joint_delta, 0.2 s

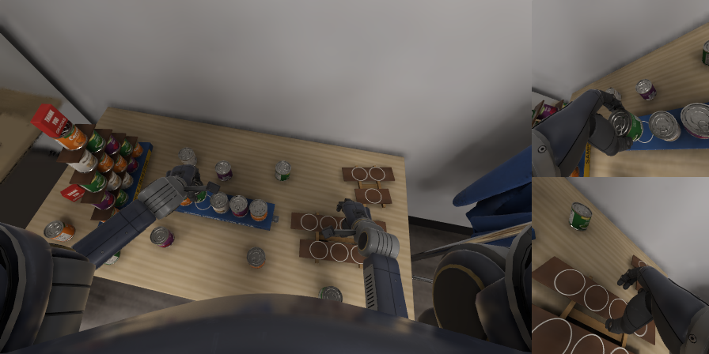R joints 7 -30 5 102 10 -35 -11, 313 -247 62, 0 0 -100, 99 -11 0, 68, tips 15 5 124, 24 88 125, 6 89 125, -10 41 66, -22 40 59. L joints 92 42 -129 111 0 -60 58, 393 217 146, 0 0 -100, -99 -13 0, 49, tips 14 -14 124, 24 -78 126, 5 -79 125, -10 -43 55, -22 -42 50. Torso joints 691. Base. Head 0 63. Camera 94 1 812, 45 0 -89, 0 -100 0

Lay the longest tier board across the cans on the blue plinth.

R498504501481503515497499t500501500i500500500m500500500r500500500l500500500 L495496489474485519519486t503465490i498518496m500520494r500500500l501500500 B500500500
